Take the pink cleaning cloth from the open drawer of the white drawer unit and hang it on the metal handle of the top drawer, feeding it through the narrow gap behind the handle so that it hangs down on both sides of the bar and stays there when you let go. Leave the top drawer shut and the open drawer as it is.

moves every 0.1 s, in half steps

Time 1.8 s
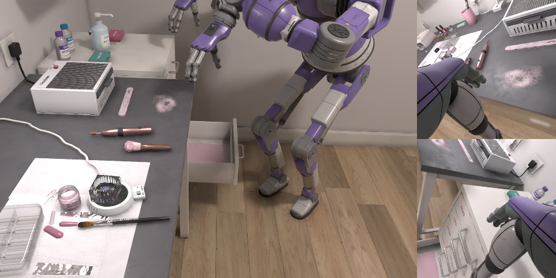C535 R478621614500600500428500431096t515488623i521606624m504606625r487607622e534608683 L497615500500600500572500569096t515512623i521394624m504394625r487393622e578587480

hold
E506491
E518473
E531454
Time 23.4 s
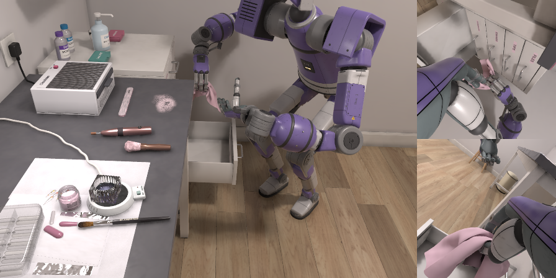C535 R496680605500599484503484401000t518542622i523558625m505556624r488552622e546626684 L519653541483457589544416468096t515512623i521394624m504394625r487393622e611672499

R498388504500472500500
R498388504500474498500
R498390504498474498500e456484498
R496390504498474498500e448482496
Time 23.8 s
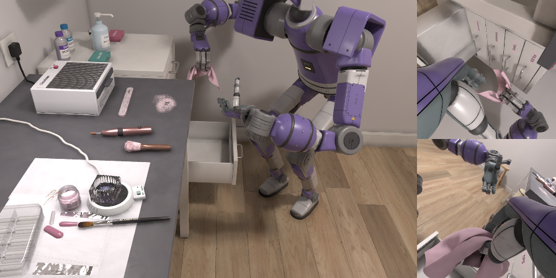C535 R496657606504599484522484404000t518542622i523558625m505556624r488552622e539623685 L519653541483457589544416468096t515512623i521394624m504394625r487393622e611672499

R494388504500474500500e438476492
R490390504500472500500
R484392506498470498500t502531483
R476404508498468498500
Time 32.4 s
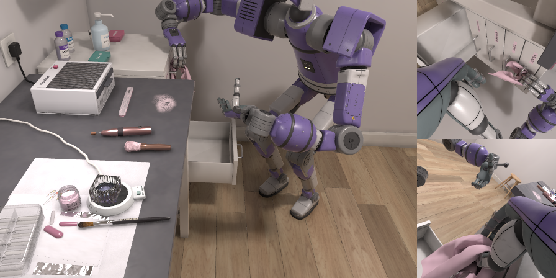C535 R471654601503599484540484410029t515525624i521569625m504569625r487569622e512614677 L519653541483457589544416468096t515512623i521394624m504394625r487393622e611672499

R504464500t500484500i500511500m500511500r500512500e498492500
R508444502t500490500i500509500e500490502
R514432504t500497500
R526430512
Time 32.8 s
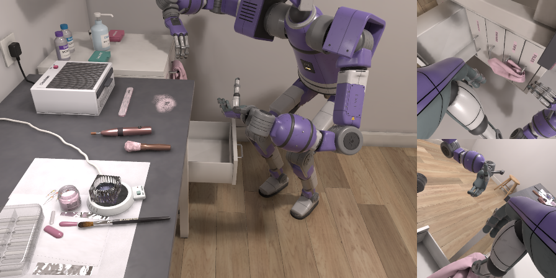C535 R473642602503599484540484410051t515513624i521579625m504579625r487580622e512613677 L519653541483457589544416468096t515512623i521394624m504394625r487393622e611672499

R536434520t501500500i500502500m500502500r500502500
R542444524t500494500i500508500m500507500r500507500
R540454522t500498500i500502500m500502500r500502500
R532464518t500494500i500505500m500506500r500505500
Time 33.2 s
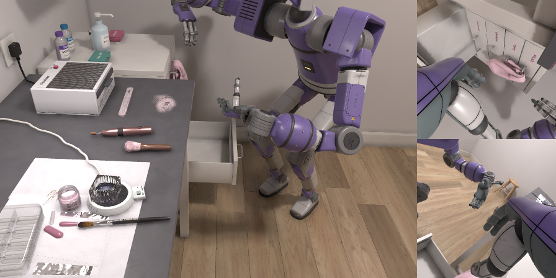C535 R482630606503599484540484410058t515510624i521583625m504583625r487584622e516615679 L519653541483457589544416468096t515512623i521394624m504394625r487393622e611672499

R522476514t500491500i500509500m500509500r500509500
R512486508t500487500i500513500m500513500r500513500
hold
hold
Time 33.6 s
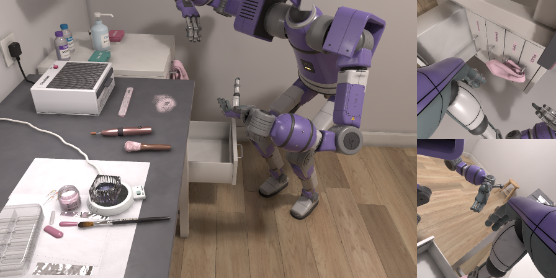C535 R484628608503599484540484410082t515498624i521595625m504595625r487596622e518616680 L519653541483457589544416468096t515512623i521394624m504394625r487393622e611672499

hold
hold
hold
hold
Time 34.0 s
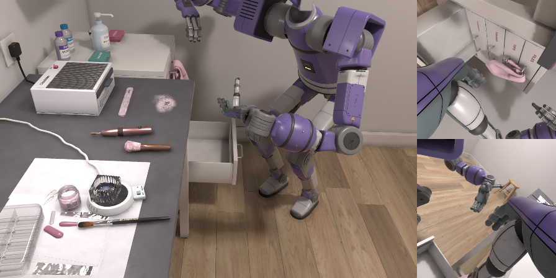C535 R484628608503599484540484410085t515497624i521596625m504596625r487597622e518616680 L519653541483457589544416468096t515512623i521394624m504394625r487393622e611672499

hold
hold
hold
hold
